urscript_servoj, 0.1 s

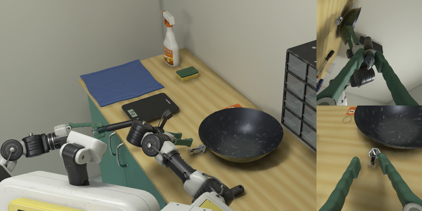R joints 95 1 -62 77 -10 -101 -96, 790 -64 90, 73 -39 -57, -45 -89 4, 40. L joints 54 37 -3 104 -49 14 157, 671 219 173, 54 -84 6, 22 21 95, 21. Torso joints 371. Camera -717 -575 1310, 77 31 -55, 33 -94 -7
servoj([1.6539, 0.0181, -1.0816, 1.3477, -0.1658, -1.7691, -1.6777]) # right
rq_move(172) # right
servoj([0.9457, 0.6422, -0.0540, 1.8193, -0.8508, 0.2417, 2.7452]) # left
rq_move(211) # left
set_torso([0.371])

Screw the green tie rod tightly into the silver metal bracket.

servoj([1.6663, -0.0512, -1.0087, 1.1983, -0.1357, -1.7859, -1.6691]) # right
servoj([0.9452, 0.6420, -0.0536, 1.8187, -0.8504, 0.2437, 2.7444]) # left
rq_move(254) # left
